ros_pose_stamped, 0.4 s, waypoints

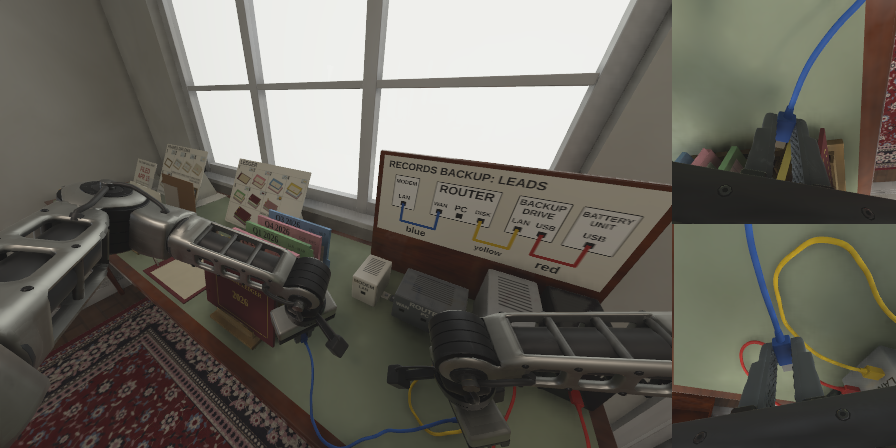R 341 -115 77, 12 -29 -95, 92 39 0, 15. L 383 197 77, 18 21 -96, -76 64 0, 15. Base. Camera 125 30 522, 82 29 -50, 33 -94 0
right_pose: {position: {x: 0.3406, y: -0.1147, z: 0.0772}, orientation: {x: 0.544, y: 0.824, z: -0.090, w: 0.132}}
right_gripper: {position: 0.0149}
left_pose: {position: {x: 0.3832, y: 0.1968, z: 0.0774}, orientation: {x: -0.418, y: 0.897, z: 0.059, w: 0.129}}
left_gripper: {position: 0.0149}
base: {forward: 0.0000, left: 0.0000, turn_left: 0.000}

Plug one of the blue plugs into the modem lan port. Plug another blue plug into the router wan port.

right_pose: {position: {x: 0.4000, y: -0.0864, z: 0.0778}, orientation: {x: 0.375, y: 0.913, z: -0.061, w: 0.149}}
right_gripper: {position: 0.0000}
left_pose: {position: {x: 0.4396, y: 0.1626, z: 0.0772}, orientation: {x: -0.207, y: 0.968, z: 0.029, w: 0.138}}
left_gripper: {position: 0.0000}
base: {forward: 0.0000, left: -0.0001, turn_left: 0.000}
